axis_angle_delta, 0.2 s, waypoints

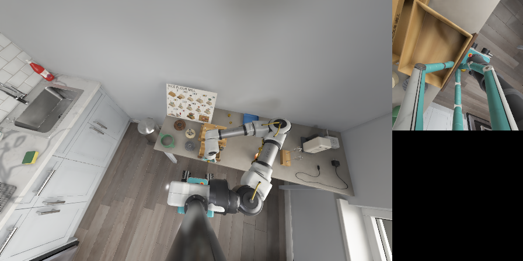R 263 -69 64, -2 -2 -100, -100 8 2, 5, tips 0 -16 198, 4 3 196, -4 3 197. Base. Camera 41 0 1081, 40 5 -91, 11 -99 0

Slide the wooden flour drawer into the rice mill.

position: 0.9 0.0 -0.3; rotation: 0.48 0.10 -0.87 1.1; gripper: 4.4; thumb: 0.0 4.2 -2.0; index: -1.7 -2.9 -1.4; middle: 2.0 -2.9 -1.6
base: 0.0 0.0 0.0
